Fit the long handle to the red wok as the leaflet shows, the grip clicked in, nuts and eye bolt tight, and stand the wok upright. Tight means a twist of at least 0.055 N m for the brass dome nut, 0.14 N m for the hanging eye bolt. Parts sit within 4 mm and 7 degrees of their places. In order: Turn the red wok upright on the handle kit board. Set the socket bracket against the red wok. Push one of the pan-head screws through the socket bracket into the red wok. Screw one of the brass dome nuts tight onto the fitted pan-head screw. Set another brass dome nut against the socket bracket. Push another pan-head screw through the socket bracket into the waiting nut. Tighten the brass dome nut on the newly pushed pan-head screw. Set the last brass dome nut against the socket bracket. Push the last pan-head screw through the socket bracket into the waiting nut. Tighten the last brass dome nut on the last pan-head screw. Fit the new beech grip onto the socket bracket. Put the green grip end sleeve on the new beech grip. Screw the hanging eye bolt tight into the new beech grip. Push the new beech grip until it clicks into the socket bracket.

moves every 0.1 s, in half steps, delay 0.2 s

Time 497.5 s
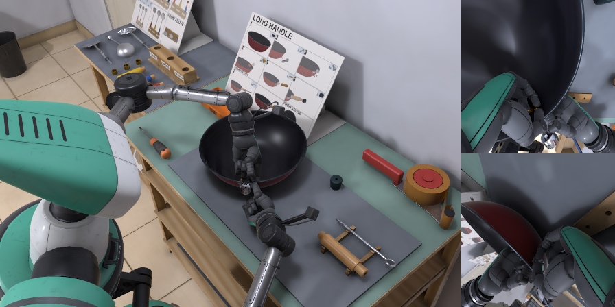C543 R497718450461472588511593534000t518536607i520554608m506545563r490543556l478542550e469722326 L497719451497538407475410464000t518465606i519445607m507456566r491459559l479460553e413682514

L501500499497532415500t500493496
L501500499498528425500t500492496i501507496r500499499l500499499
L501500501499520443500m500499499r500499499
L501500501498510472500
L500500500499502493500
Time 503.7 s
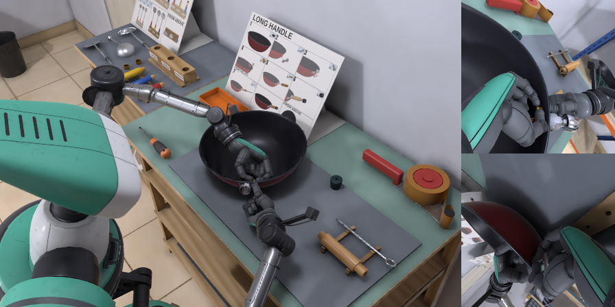C543 R497718450461472588511593534000t519536607i520555608m506545563r490543556l478542550e469722326 L498719451497538408407465489002t519467606i519443607m507455563r490457556l478459551e396676515

L499498499500498506500
L497498497501488530500t499501500
L496500498501478557500t499500500
L497500500502470572500t500499500
L497498500503464588500t500498500m500500501r500500501
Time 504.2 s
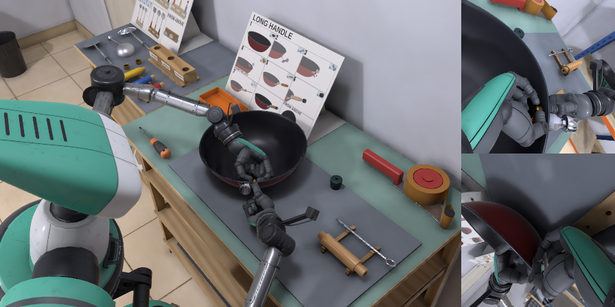C543 R497718450461472588511593534000t519536607i520555608m506545563r490543556l478542550e469722326 L498719451497538407411457486005t518468606i519442607m507455563r490457556l478459551e396676515

L497498500504458601500i499498501m500501504r500502502l500501502
L497498500504456606500m500500506r500502506l501503503e597536489
L499496499504456609500m500500506r500500505l501502505
L500494497502458610500m499500506r500500503e608522472
L499496496503460605500m499501504r500500502
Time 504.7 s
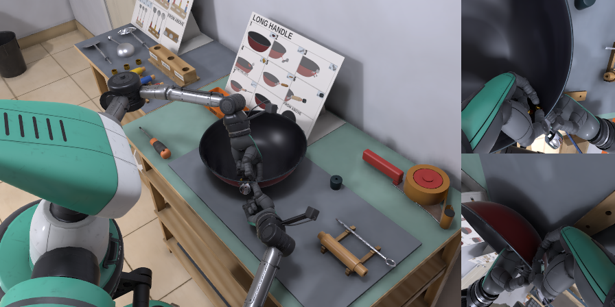C543 R497718450461472588511593534000t519536607i520555608m506545563r490543556l478542550e469721326 L497719451498537407490408463004t518467606i518440608m507456568r490460560l479461554e417684513

L497496497502476567500m500500503r500500502l500500502
Lm500500502r500500502
L499498499498500504500r500500502l500500502
Lr500500502
Ll500500502
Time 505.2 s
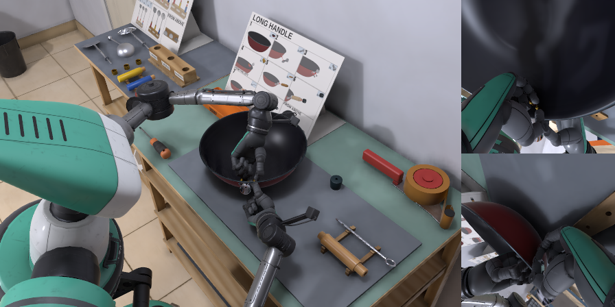C543 R497718450461472588511593534000t519536607i520555608m506545563r490543556l478542550e469721326 L497718451498538408552421466004t518467606i518439608m506457573r490459564l478461557e429686509

Lt499498500i500503500r500501501
Lt499495500i500505500
Ll501500500
Lt500497500i501505500
Lt500502499i500501499
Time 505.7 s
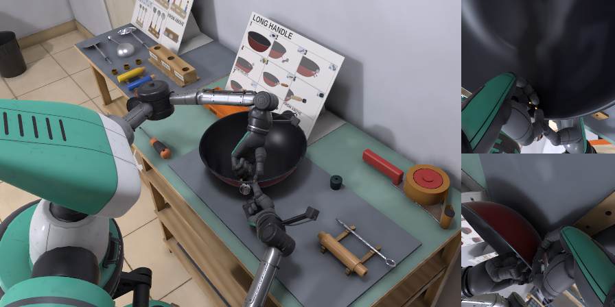C543 R497718450461472588511593534000t519536607i520555608m506545563r490543556l478542550e469721326 L497718451497538407552421466001t517465606i518441608m506457574r490460566l478461560e430686509

Rt501509494i500493496 Lt501499498i501503498m500500499r500500499l500500499
Lt501496497i501506496m500500497r500500497l500500497
Lt501495497l501500497
Lm500500497r500500497
Rt501505497i501494498 Lt500496499i500504499m500500497r500500497l501499497
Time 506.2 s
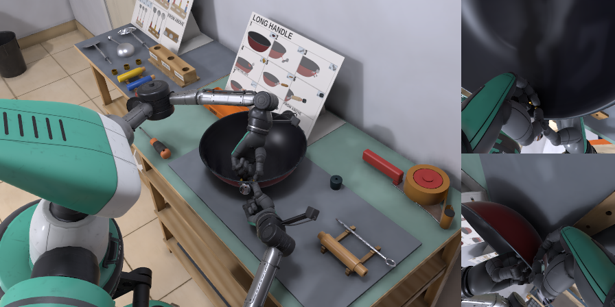C543 R497718450461472588511593534000t519536606i519555609m506545563r490543556l478542550e469721327 L497718451497538407552421466000t518464606i519444607m506457573r490460565l479461558e430686509

Rt500503498i501496498 L499500499502502493500t500497499i500503499m500500497
Rm500499501r500499501l501499501 L499500499500518456500m500500497r500500497l500500498
Rt500504498 L500502500497534415500m500500497r500499498l500499498
Rt500504498 L499502501497544395500
Rm500500501r500500501l500500501 L499502501498544390500t501496499i501504498m500499498r500499498
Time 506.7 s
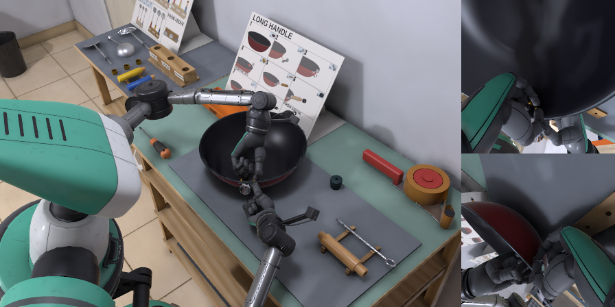C543 R497718450461472588511593534000t519536606i519555609m506545563r490543556l478542551e469721326 L497718451497538408539415464000t518464606i519445608m506457568r490460560l479460554e427686510

L500502500498544390500t501495498m500499498r500499498l500499499
Rt501505497i501495498 L501500499498544392500t500494497i501505497m500499498l500499498
Rt501506497m500500499r500500499 L503500500499538405500t500493497i501505497m500499498
Ri501494497l500500499 L503500500497530421500i501506497r500499499
Rt501507496 L503500500498526431500
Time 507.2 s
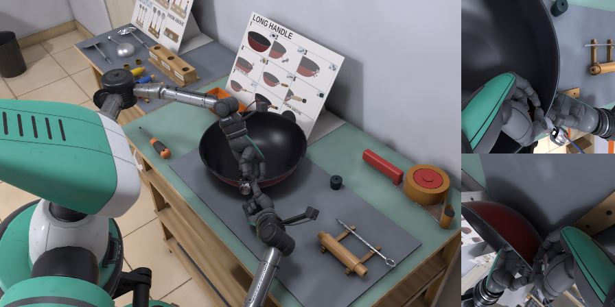C543 R496718450461472588511593534000t518536606i519555608m506545564r490543558l478541552e469721327 L497719451496538407439426472000t518464606i519445607m506455564r490459557l478459552e402678515

L501502501499516455500t500493496
Rm500501499r500501499 Lr499499499
Rt502508495i501493496
Ri501492496
Rt501509495 Lt500494497i501505497
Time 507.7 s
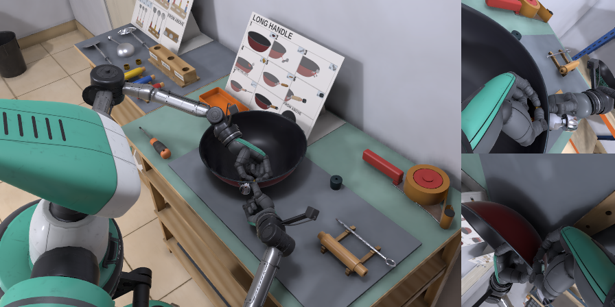C543 R497718450461472588511593534000t518536607i519555608m506545563r490543556l478541551e469721327 L498719451497538408407465489000t518464606i519445608m506455563r490458556l478458551e396675515

Lt500498499i500502499
Lt500501500i500499500
hold
Rt501506496i501495497 L500500500t500502500i500497500
Rt501504498i500497499 Lt500503500i500497500
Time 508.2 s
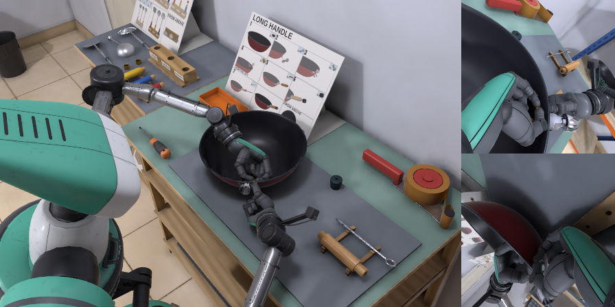C543 R497718450461472588511593534000t518536607i519555608m506545563r490543556l478541551e469721327 L498719451497538408407465489000t519465606i519445607m506455563r490457556l478458551e396675515

Rm500499501r500499501l501500501
Rm500499502 Lt499502500
L500498500500500503500
L499498499501490524500i499499500
L497498497501478551500
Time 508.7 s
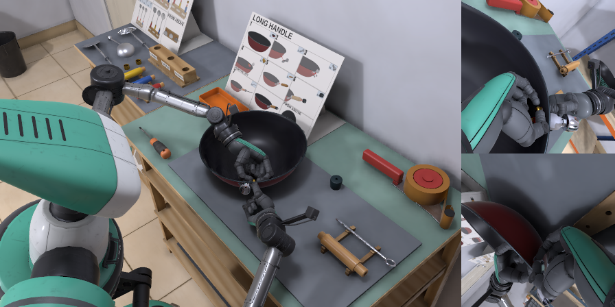C543 R497718450461472588511593534000t518536606i519555609m506545563r490543557l478541552e469721326 L498719451497538408407465488005t519468606i519442607m506455563r490457556l478458551e396675515

Ri501496498m500500501r500500501 L496500498501472568500t500498500i499498500m500501502r500501502l500501501
L497500500502466584500
Rl500500501 L497498500503460599500i500498501l500500501
L497498500504456609500e594538491
L499496499505456611500m500500504r500500503l501502502
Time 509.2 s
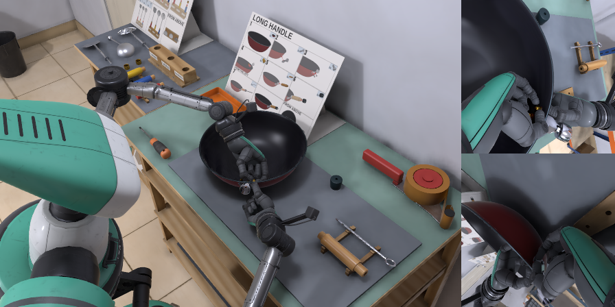C543 R497718450461472588511593534000t519536606i519555609m506544565r490542558l478541552e469721326 L497719451497537407438427473004t518467606i518440607m506456565r490458557l478459552e401678515

L500494497505458611500m500500506r500500504l501502503
L497496497502460608500m500501507l500501503
L497496497501472574500m500501505r500500503l500500502
L499498499500490533500l500500502
Lm500500502r500500502
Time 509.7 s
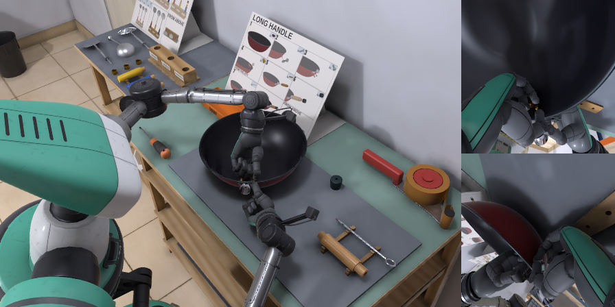C543 R497718450461472588511593534000t519536606i519555609m506544565r490542558l478541553e469722326 L497718451498538408546418465004t518467606i518439608m506457572r490458562l478461555e429687509

Lt499500500r500500502l501500502
Lt500499500i500502500r500501503l501500503
Lt499495500i500505500
Li500505500
Lt500497500i501506500
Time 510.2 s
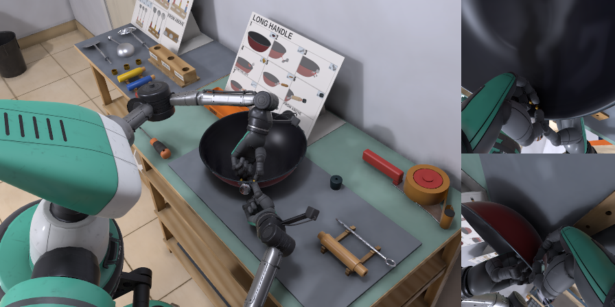C543 R497718450461472588511593534000t519536606i519555609m506544565r490542558l478541553e469722326 L496718451497538408552422466003t518466606i518440608m506457574r490459565l479461559e430687509

Rt500504498 L499500499t500503500i500501500
Rt500504497i501495497r500500499 Lt501500498i501503497m500500499r500500499
Rm500500499l501500499 Lt501496497i501505496m500500497r500500497l500500497
Lt501494497i501506496l501500497
Lt500496498i500504498m500500497r500500497
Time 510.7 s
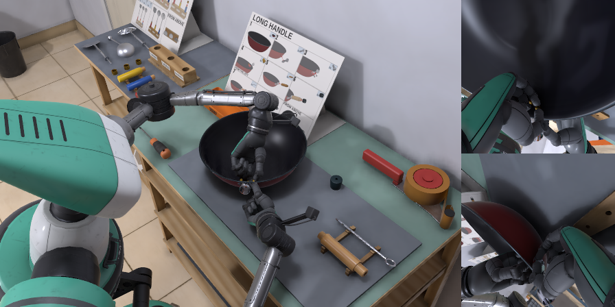C543 R497718450461472588511593534000t518536606i519555609m506544565r490542558l478541553e469722326 L496718451497538408552422466000t517465606i519445607m506457574r490459566l479461559e430687509

Lt500497499i500503499m500500497r500500497l501499498
L499498499500500497500m500500497l500500498
L499500499498514463500m500500497r500500497l500500498
L500500500497532421500m500500497l500500498
L500500500499542397500r500499498
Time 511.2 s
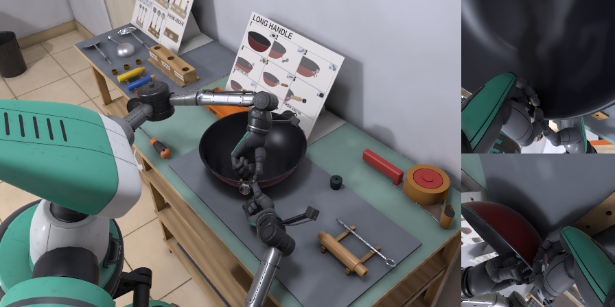C543 R497718450461472588511593534000t518536606i519555608m506544564r490542557l479541552e469722327 L497718451497538407549420466000t517465606i519445607m507457569r490459561l479460555e430687509

Rt501505498m500501499r500501499 L500502500499544391500t501496498i501504498m500499498r500499498l500499498
Rt501506497i501494497 L500502500498544390500t501495498m500499498r500499498
Rt501507497 L500500500496544391500t500494497i501505497m500499498r500499498
Ri501493496m500500499l500501499 L500500500497538404500i501506497m500499498r500499498l500499499
Rt502508496i501492496 L503500500498530419500t500493497l500499499
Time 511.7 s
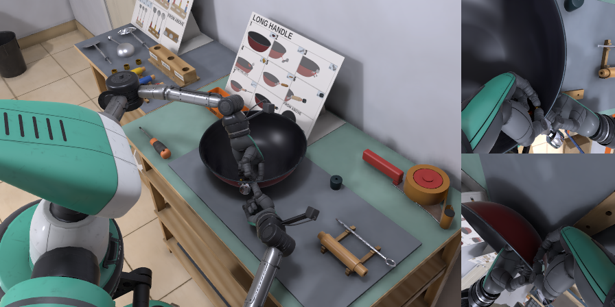C543 R497718450461472588511593534000t518536606i519555608m506545563r490543557l479541552e469722326 L497719451496538407451419469000t518464606i519445607m507456565r490459558l478459552e407681515

L503500500498528428500r500499499l500499499
L503500500497520448500i501507496m500500499
hold
L500502500500500494500
hold
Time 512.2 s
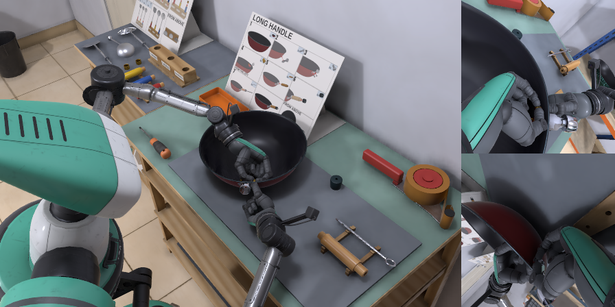C543 R497718450461472588511593534000t518536607i520554608m506545563r490543556l478542551e469722326 L498719451496538408407465489000t518464606i519445608m507455563r490457556l478458551e396675515

Lt499494497i501506497
Lt500497499i501503499
L500500500t500501500i500499500
hold
Lt500502500i500498500
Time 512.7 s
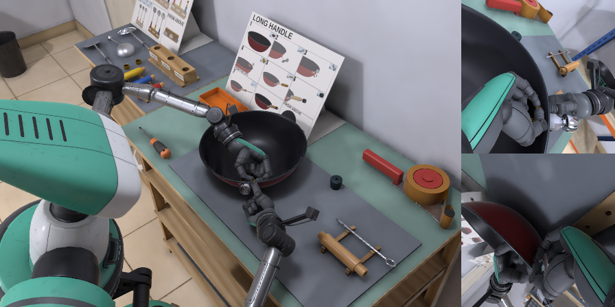C543 R497718450461472588511593534000t518536607i520554608m506545563r490543556l478542551e469722326 L498719451497538408407466488000t519464606i519445608m507455563r490457556l478458551e396675515

Lt500503500i500497500
hold
Li499498500
Li499498500
L499498499499494517500
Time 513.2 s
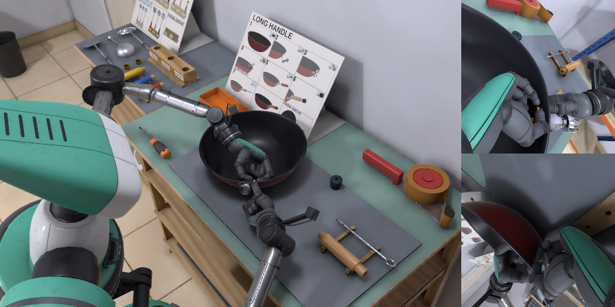C543 R497718450461472588511593534000t518536606i520555608m506545563r490543556l478542551e469722326 L498719451497538408407465488004t519468606i519442608m507455563r490457556l478458551e396675515

L496498498500482544500
L496500498501474562500t500499500
L497500500503470577500t500498500
L497498500503464593500
L497498500503456605500m500500501e585540494
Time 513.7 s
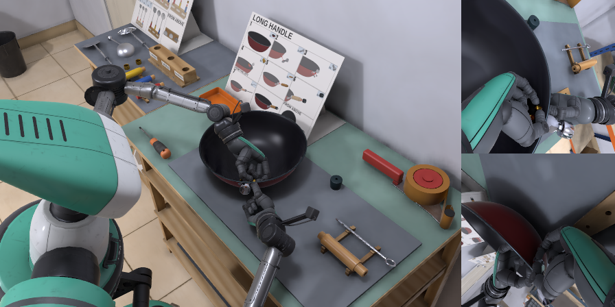C543 R497718450461472588511593534000t518536606i520555608m506545563r490543556l478542551e469722326 L497719451497537407432431475004t519467606i518441607m507455563r490457556l478458551e400677515

L497498500504456609500t499500500i500499500m500501505r500502504l500500503
L499494499505458611500m500502507r500501504l501502505
L499496496504458612500m500501507l500501503
L499496496503466591500m500500506r500501505l501502504e580514471
L497498497501482548500r500501505l500501504
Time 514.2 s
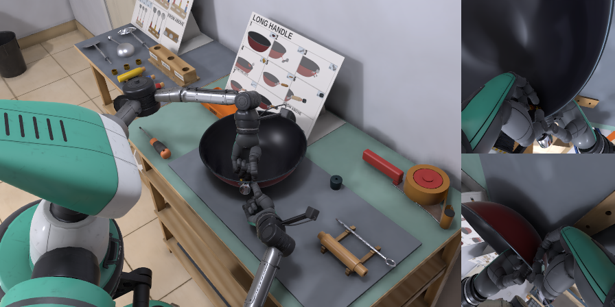C543 R497718450461472588511593534000t518536606i520555608m506545563r490543556l478542551e469722326 L497718451498538407521410463003t518467606i518440608m507457568r490459560l478459555e419685513

L499496499r500501505l501501503
Lm500500502r500500502l500500502
hold
Lt500499500i500501500
Lt499495500i500505500
hold
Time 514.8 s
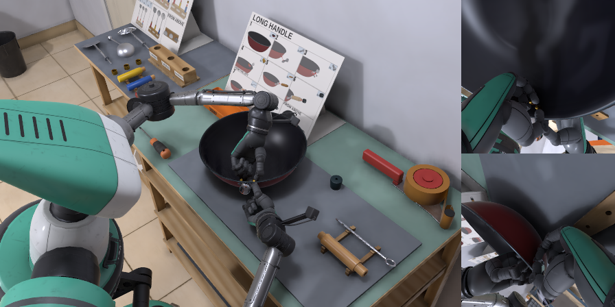C543 R497718450461472588511593534000t518536606i520555608m506545563r490543556l478542551e469722326 L497718451497538408552422466004t518467606i518439608m507457574r490460566l478461559e430687509

L499500499t500497500i501505500
Lt500503500i500505500
Lt501500499i501502499
Lt501496497i501503497m500500497r500500498l501500498
Lt501492496i501505496r500500497
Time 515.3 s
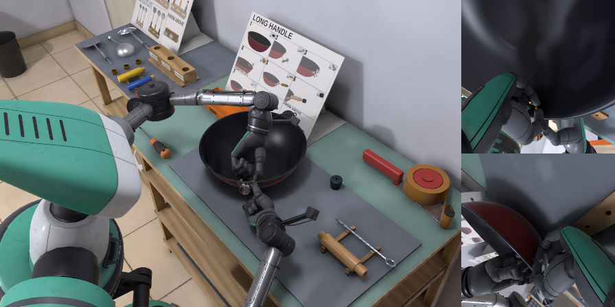C543 R497718450461472588511593534000t518536606i520555608m506545563r490543556l478542551e469722326 L497718451497538408552422466000t517465606i519445608m507457574r490460566l478461559e430687509

Lt501494497i501504497m500500497l501500497
Lt500496498i500503499m500500497r500500497
L500498500500502497500t500497499m500500497r500500497l500500498
L500500500498514463500m500500497l500500498
L500502500497532421500m500500497r500500497l500500498
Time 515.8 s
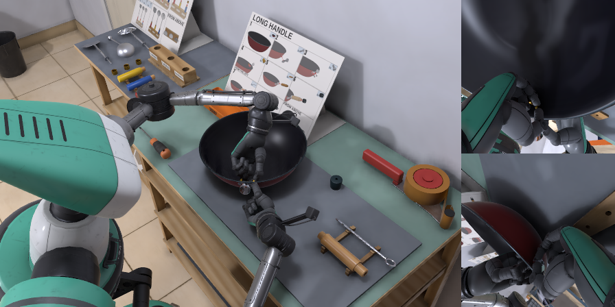C543 R497718450461472588511593534000t518536606i520555608m506545563r490543556l478542551e469722326 L497718451497538408552421466000t518464606i519445607m507456570r490460562l479461556e430687509

L497502500497542398500m500500497r500499498l500499498
L499502501499544391500t501495498m500500497
L500502500498544390500i501504498r499499498l500499498
L501500499496544391500t501494497i501505498m500499498
L500500500497538404500t500494497i501506497r499499498l500499498
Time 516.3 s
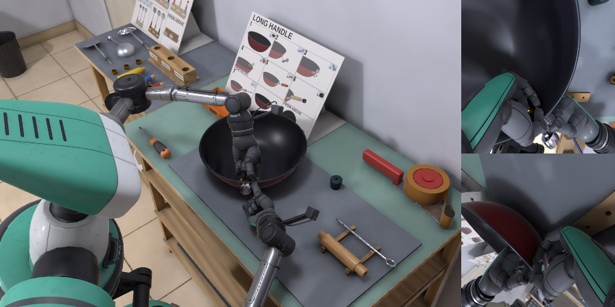C543 R497718450461472588511593534000t518536606i520555608m506545563r490543556l478542551e469722326 L497719451497538407471411465000t518464606i519445607m507456565r491459559l479460553e413683514

L501500499498530419500t500493497m500499498
L501500499498528428500r500499499
L501502501499520449500i501507496r500499499
L501502501499508476500t499492496
hold
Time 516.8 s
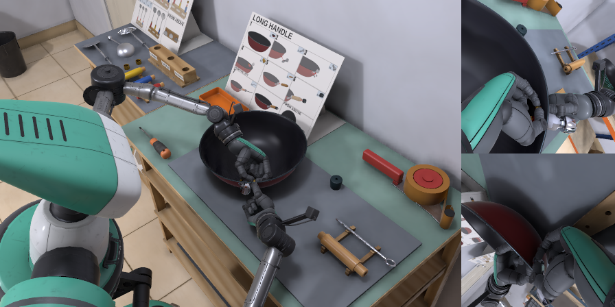C543 R497718450461472588511593534000t518536607i520554608m506545563r490543556l478542551e469722326 L497719451496538408409460487000t519464606i519445608m507455563r490458556l478459551e397675515

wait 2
Lt499494497i501506497
Lt500498499i501502499
Lt500501500i500499500
hold
Lt499502500i499497500
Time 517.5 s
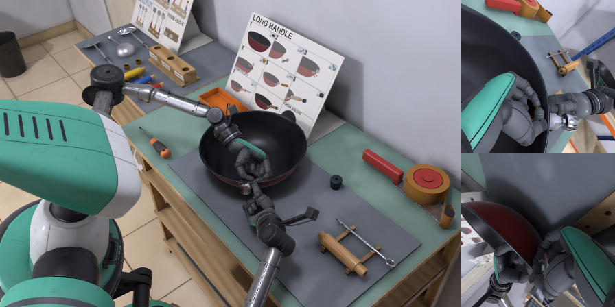C543 R497718450461472588511593534000t518536607i520554608m506545563r490543556l478542551e469722326 L498719451497538408407466489000t519464606i519445608m507455563r490458556l478459551e396675515

Lt499503500i499497500
Lt500503500
Lt500502500
L499498499500498503500
Rt502509495 L499498499499490525500
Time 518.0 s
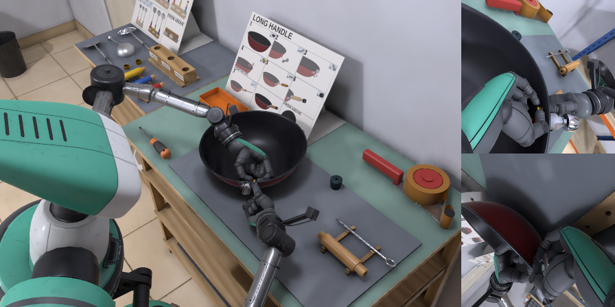C543 R497718450461472588511593534000t518536606i520554608m506545563r490543556l478542551e469722326 L498719451497538408407465489005t519468606i518442608m507455563r490458556l478459551e396675515

L496498498500480552500
L497500500502474567500t500499500i500499500
L497500500503466579500t500498500
L497498500503460596500
L497496500504456606500e591542491
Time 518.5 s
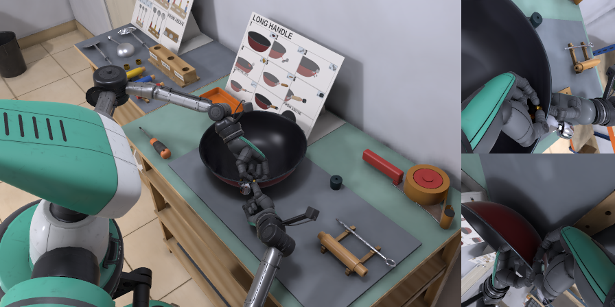C543 R497718450461472588511593534000t518536606i520555608m506545563r490543556l478542551e469722326 L497719451497537407436428473004t519467606i518441607m507455563r490458556l478459551e401678516

L499496499505456611500t499500500i499499500m500501505r500502503l501502502
L499494499504458612500i500499500m500501507r500503503l501503503
L497496497502458610500m500501507r500501506l500501505
L499496496502472578500m499500506r500500504l500500504
L499498496500488535500m499500504r500501503l500501503
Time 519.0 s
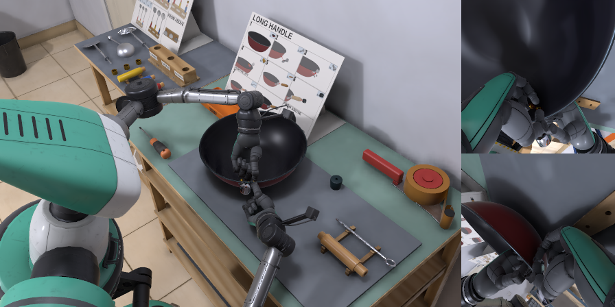C543 R497718450461472588511593534000t518536606i520555608m506545563r490543556l478542551e469721326 L497718451498538407528411463004t518467606i518440608m507456568r490460559l479461553e421686512

L499498499500498508500r500500502l501501503
Lm500500502r500500502
Lm500500501r500500502
Lt500497500i500503500m500500501r500500503l500499501
Lt499495500i500505500r500500502
hold
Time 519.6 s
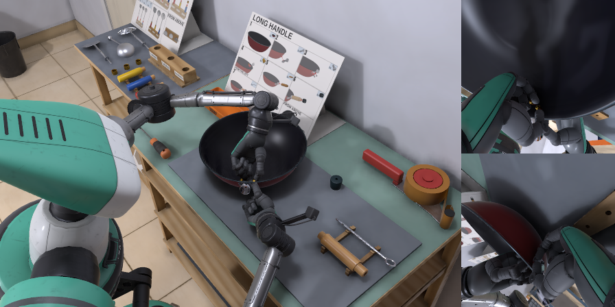C543 R497718450461472588511593534000t518536606i520555608m506545563r490543556l478542551e469721326 L497718451497538408552422466004t518467606i518439608m506457574r490460564l479462558e430689508

Lt500502500i501505500
Li500503500
Lt501499498i501502498r500500499
Lt501495497i501504497m500500497r500500497l500500498
Lt501493497i501506496l501500497
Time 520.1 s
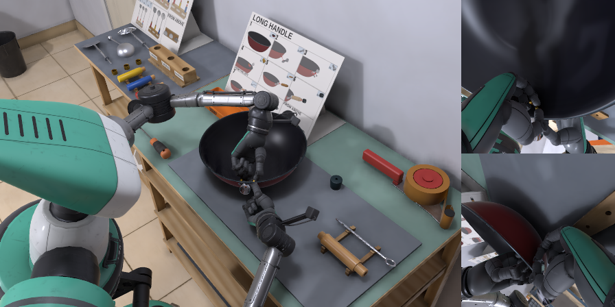C543 R497718450461472588511593534000t518536606i520555609m506545563r490543556l478542551e469721326 L497718451497538408552422466000t518465606i519445608m506457574r490460566l479461559e430689508

Lt500495498i500505498m500500497r500500497
Lt500497499i500504499m500500497r500500497l501499498
L499500499499504490500i500503499m500500497r500500497l500500498e491490505
L499500499499520452500m500500497r500500497l500500498
L499502499498536411500m500500497l500500498
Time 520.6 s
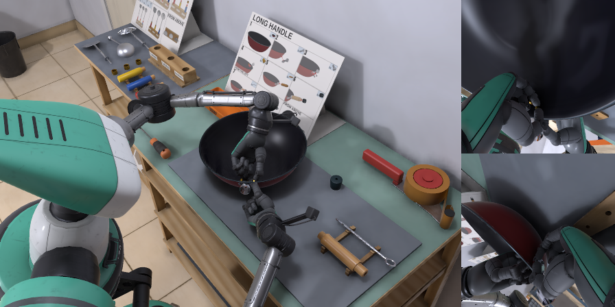C543 R497718450461472588511593534000t518536606i520555609m506545563r490543556l478542551e469721326 L497718451497538408552422466000t518464606i519445608m506457570r490460562l479460556e430689508

L500502500498542392500i501503498r500499498l500499498
L500502500498544390500t500496498i501504498m500499497
L500502500498544390500t500495498r500499498l500499498
L500500500499542394500i501505497m500499498r500499498
L500500500499536408500t500494498i501506497m500499498
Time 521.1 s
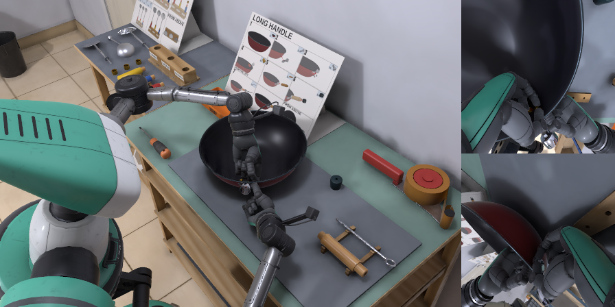C543 R497718450461472588511593534000t518536606i520555609m506545563r490543556l478542551e469721326 L497719451497537407464413466000t518464605i519445608m506456565r490459559l479459553e406681515

L503500500497530423500t500493497i501507496r500499499l500499499
L503500500498526433500r499499499
L503502500500516456500
Rt503508495 Lr500499499
hold
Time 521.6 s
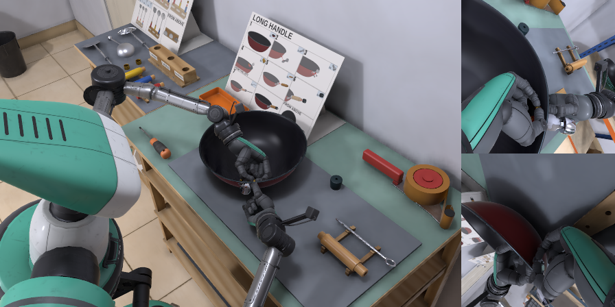C543 R497718450461472588511593534000t518536606i520555608m506545563r490543556l478542551e469721326 L498719451496538408408462488000t518464606i519445608m506455563r490458556l478458551e396675515

hold
Lt500496498i501504498
Lt500499500i500501500
L499500501t500501500i500499500
Lt500502500i500498500
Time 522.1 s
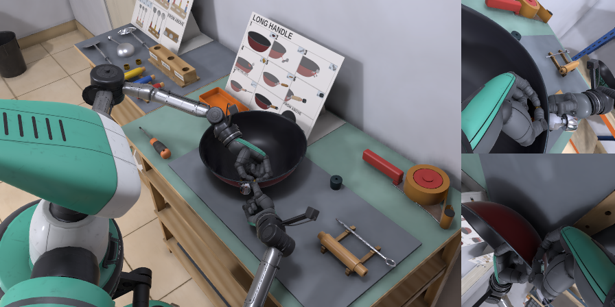C543 R497718450461472588511593534000t519536606i520555608m506545563r490543556l478542551e469721326 L498719451497538408407466489000t519464606i519445608m506455563r490457556l478458551e396675515

Lt500503500i500497500
L500500500
Lt500502500
hold
L499500499500494511500
